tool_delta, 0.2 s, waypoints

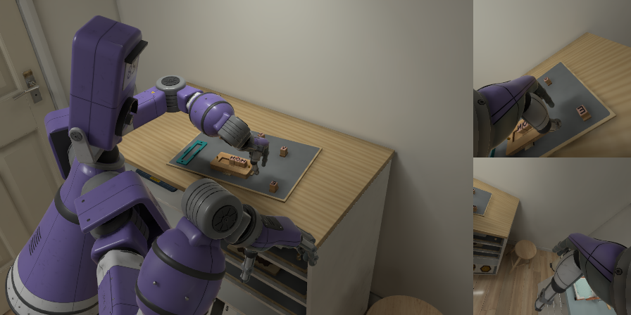R 20 633 525, 0 100 0, 91 0 42, 96, tips 15 -12 123, 21 106 124, 4 106 125, -13 107 122. L 8 884 1120, 0 100 1, -51 0 -86, 16, tips 15 -25 124, 15 -69 126, 6 -43 74, -10 -40 66. Base. Camera 961, -4 60 80, 100 7 0

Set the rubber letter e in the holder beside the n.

R500500500500500500500 L528508504500501501501t500501500i500500500m500500500r500500500
